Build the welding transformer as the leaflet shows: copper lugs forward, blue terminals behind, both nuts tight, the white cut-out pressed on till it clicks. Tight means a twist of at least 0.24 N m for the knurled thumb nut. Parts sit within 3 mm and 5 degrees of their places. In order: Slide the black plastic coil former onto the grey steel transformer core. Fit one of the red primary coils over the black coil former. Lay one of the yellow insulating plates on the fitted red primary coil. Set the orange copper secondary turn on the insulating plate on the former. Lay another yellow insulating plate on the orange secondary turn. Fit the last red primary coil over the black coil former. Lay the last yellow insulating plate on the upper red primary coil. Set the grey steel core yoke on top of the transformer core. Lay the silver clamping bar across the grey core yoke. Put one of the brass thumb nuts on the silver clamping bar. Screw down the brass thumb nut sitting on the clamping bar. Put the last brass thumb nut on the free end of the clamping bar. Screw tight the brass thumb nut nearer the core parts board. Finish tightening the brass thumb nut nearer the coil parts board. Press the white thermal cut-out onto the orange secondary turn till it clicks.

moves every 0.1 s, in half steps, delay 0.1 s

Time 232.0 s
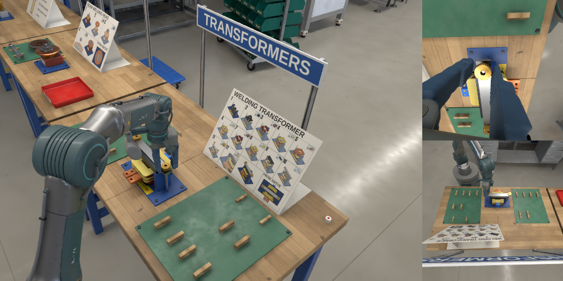C540 R466705452499600500410500455038e438612366

R516496487500374500500
R519496491500374500500
R519498495500374500500
R518498497500374500500
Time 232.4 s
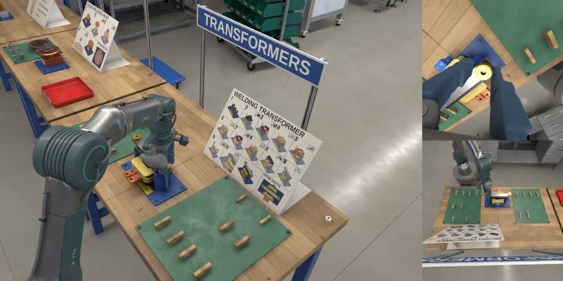C540 R469705449500600500478500402038e439612365

R516496501500374500500
R516496507502376500500
R514498510502384500500
R509498505500424500500
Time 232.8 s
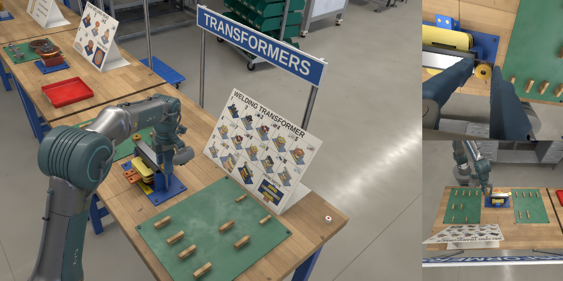C540 R473705450500600500562500421038e441613366

R502498500500468500500
R500496498
hold
R500496498500504500487
